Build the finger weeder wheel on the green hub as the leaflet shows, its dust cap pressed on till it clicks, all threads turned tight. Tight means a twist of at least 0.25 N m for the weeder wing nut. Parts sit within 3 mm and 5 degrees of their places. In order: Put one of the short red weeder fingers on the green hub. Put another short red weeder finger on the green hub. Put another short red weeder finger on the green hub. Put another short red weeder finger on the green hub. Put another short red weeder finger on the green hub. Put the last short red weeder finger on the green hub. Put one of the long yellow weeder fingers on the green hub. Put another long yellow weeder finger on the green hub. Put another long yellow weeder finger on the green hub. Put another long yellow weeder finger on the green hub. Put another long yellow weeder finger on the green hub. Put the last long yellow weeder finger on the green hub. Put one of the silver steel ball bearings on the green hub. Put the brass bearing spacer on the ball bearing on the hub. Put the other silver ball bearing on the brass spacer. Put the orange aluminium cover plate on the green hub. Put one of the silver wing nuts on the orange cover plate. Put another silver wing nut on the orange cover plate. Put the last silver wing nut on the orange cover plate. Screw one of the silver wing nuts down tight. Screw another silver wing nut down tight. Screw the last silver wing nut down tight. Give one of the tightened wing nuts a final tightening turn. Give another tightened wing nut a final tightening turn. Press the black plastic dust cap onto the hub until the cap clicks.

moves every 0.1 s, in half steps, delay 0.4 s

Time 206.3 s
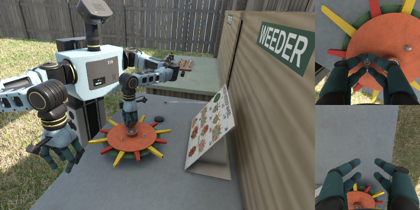C527 R432609355501600498403501526029t519477631i519523631m481523631r481477631e361571381 L467632448500600500544500410003t518509630i519490631m481490631r481509631e518582505

L501464506
L509454527500494500500t500502500i500498500m500498500r500502500
L526464561500486500500t500502500
L541486593500480500500
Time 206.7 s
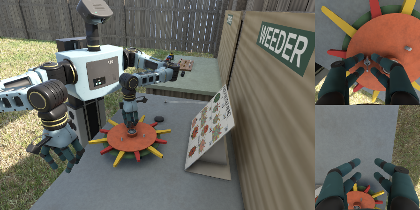C527 R432609355501600498403501526029t519477631i519523631m481523631r481477631e361571381 L467632448500600500544500410014t518515630i519485631m481485631r481515631e518582505

L550504610500476500500
L553516617503474499500
L556522614503472499500
L567524605503472499500
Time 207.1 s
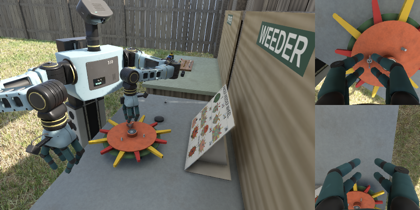C527 R432609355501600498403501526029t519477631i519523631m481523631r481477631e361571381 L470626454500600499549500413017t518516631i519483631m481484631r481517631e522579513

L584524589502470501500
L596524580502472501500
L602524579503472499500
L600522582501474498500
